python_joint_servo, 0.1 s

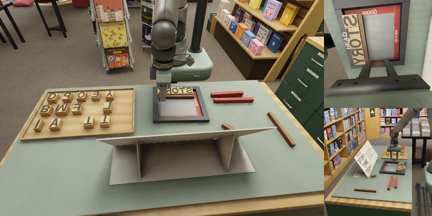R joints 19 11 4 131 -1 39 79, 388 -91 73, 0 1 -100, 100 -6 0, 39. Torso joints 518. Camera 897 -152 498, -71 8 -70, 10 100 2
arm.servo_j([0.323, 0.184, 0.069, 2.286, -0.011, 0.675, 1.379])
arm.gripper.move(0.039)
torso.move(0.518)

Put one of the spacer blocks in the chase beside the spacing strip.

arm.servo_j([0.321, 0.199, 0.067, 2.291, -0.015, 0.652, 1.383])
arm.gripper.move(0.030)
